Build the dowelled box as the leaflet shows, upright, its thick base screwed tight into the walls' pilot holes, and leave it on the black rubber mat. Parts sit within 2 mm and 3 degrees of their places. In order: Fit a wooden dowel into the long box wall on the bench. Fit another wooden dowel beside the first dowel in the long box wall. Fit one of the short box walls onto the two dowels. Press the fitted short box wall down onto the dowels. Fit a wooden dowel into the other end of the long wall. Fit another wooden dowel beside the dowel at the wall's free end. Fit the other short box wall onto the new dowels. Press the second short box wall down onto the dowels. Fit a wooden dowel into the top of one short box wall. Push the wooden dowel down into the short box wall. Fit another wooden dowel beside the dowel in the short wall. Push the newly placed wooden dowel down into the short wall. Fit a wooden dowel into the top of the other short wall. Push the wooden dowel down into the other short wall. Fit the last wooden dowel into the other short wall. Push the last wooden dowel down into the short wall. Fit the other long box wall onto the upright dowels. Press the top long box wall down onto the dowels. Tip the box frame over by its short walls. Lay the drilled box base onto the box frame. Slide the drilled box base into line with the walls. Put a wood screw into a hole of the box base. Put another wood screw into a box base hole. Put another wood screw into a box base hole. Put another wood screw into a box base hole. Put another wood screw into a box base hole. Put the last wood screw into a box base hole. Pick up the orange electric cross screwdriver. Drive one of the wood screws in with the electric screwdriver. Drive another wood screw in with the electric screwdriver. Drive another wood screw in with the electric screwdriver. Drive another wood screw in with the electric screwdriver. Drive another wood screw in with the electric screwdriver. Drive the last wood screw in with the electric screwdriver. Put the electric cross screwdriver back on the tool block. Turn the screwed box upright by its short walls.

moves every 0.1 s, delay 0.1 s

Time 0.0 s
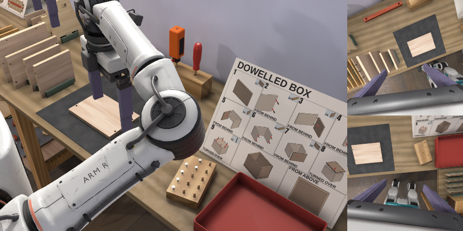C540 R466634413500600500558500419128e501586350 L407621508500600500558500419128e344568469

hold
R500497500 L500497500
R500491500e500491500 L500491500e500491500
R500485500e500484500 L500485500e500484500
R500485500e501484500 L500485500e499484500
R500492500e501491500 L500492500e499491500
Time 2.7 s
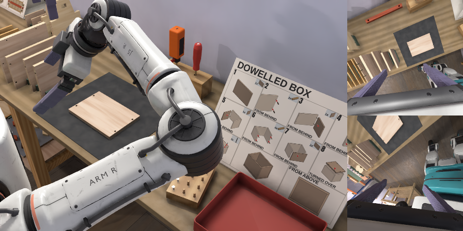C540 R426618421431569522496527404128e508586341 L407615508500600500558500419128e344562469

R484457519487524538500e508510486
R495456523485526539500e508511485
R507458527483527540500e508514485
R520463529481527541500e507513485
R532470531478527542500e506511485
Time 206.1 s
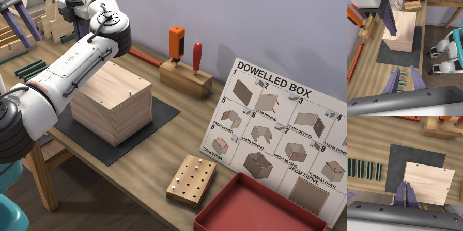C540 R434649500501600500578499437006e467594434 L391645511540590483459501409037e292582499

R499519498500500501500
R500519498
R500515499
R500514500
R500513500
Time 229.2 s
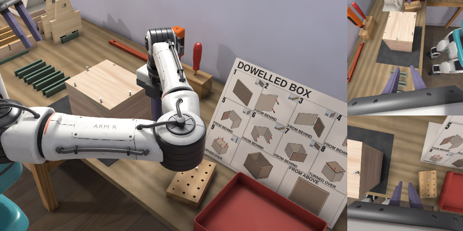C540 R496670438499600502578501438020e504607363 L391645511540590483459501409037e292582499

R539527474499500500500
R538526474499500500500
R534523477
R528519481
R516511489
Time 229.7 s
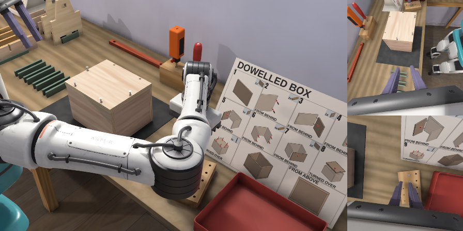C540 R516684424499600500578501437020e502610351 L391645511540590483459501409037e292582499

hold
hold
hold
hold
hold
hold
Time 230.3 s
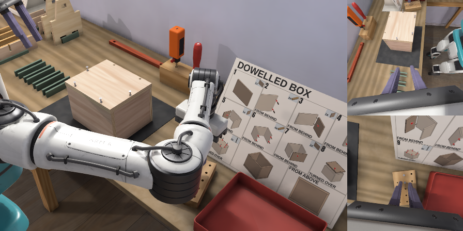C540 R519685422500600500578500437020e502611349 L391645511540590483459501409037e292582499

R500508501499500500500
R499517502e501500505
R499519501
R500514500
R500508499
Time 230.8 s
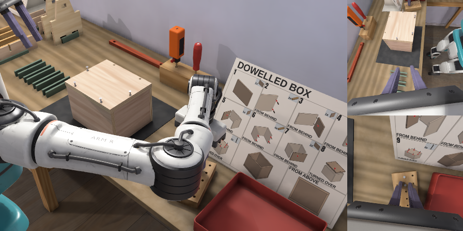C540 R519691423500600499578500437020e502611351 L391645511540590483459501409037e292582499

R500503500
hold
hold
R500499500500500500479
hold
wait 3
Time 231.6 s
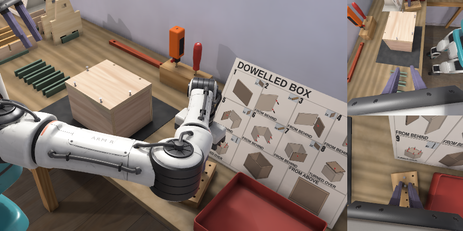C540 R519693423500600499578500437020e502612351 L391645511540590483459501409037e292582499

hold
hold
hold
R500493500
R500486500
R500483500
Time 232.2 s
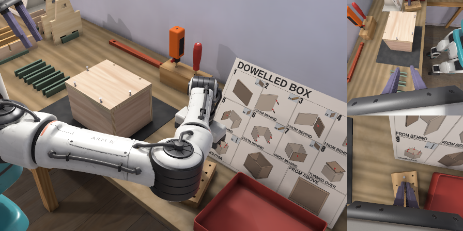C540 R519691423500600499578500437006e502611351 L391645511540590483459501409037e292582499

R500486500
R500491500
hold
hold
hold
R498489504
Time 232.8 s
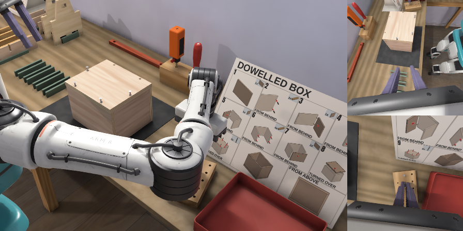C540 R519685423500600499578500437006e502610350 L391645511540590483459501409037e292582499

R494477510
R485472522
R478473533500500500500
R474474538
R474475539e503492536
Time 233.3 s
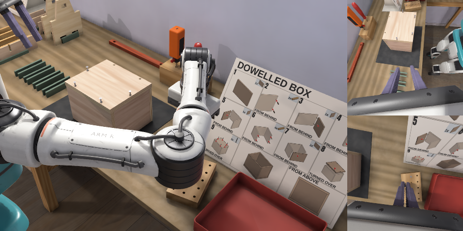C540 R513675432500600500578500437006e504609358 L391645511540590483459501409037e292582499

R474475538e502489537
R473475538
R472476539501500501500
R472477538
R472477538
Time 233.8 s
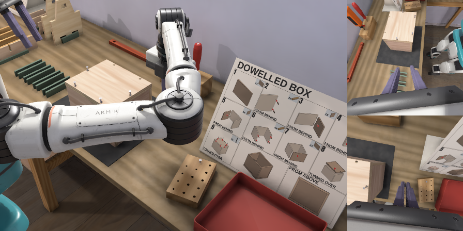C540 R498661453499600500578500437006e504604379 L391645511540590483459501409037e293582499

R471478539
R470481539e485486542
R470483540
R469487540
R468491541
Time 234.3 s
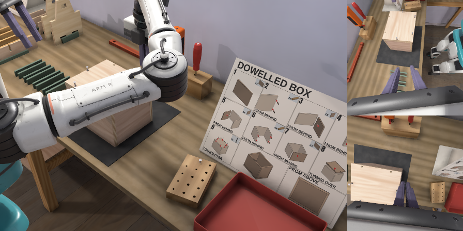C540 R484651472499600499578500437006e496598402 L391645511540590483459501409037e293582499

R467495541
R467498541501500499500
R467501541e464495539
R468503540e461495536
R471504535
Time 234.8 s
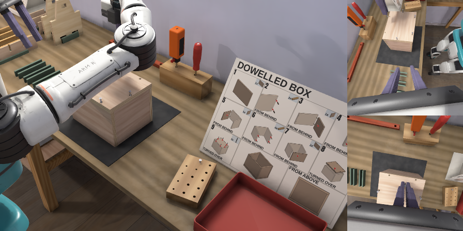C540 R464647496499600499578500437006e479595425 L391645511540590483459501409037e293582499

R477505529501500499500
R487504517
hold
hold
hold
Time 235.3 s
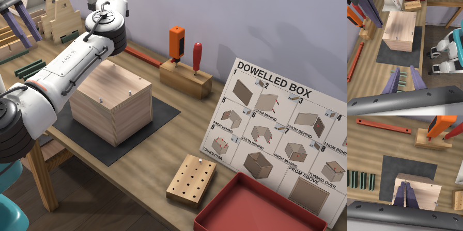C540 R453649508501600500578499437006e464595435 L391645511540590483459501409037e292582499

hold
hold
hold
hold
R499509499
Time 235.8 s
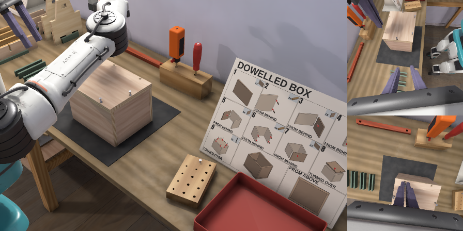C540 R454649508500600500578500437006e465595435 L391645511540590483459501409037e292582499

R499518498
R500519499500500501500
R499515500
R499513500
R500513500
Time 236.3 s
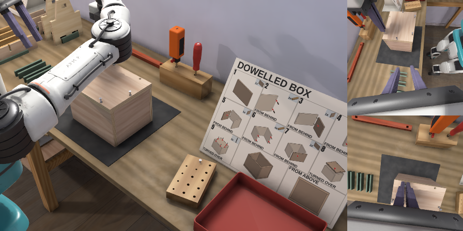C540 R453657508499600500578500437006e467599435 L391645511540590483459501409037e292582499

hold
R500502500
R500500500
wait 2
R500500500500500500515
R500500500500500500514
hold
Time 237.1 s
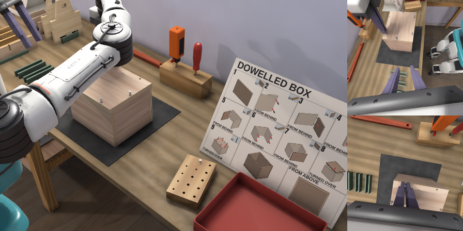C540 R453660508499600500578500437006e467601434 L391645511540590483459501409037e292582499

hold
hold
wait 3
R500487500
R503476498
R513477485e516485488
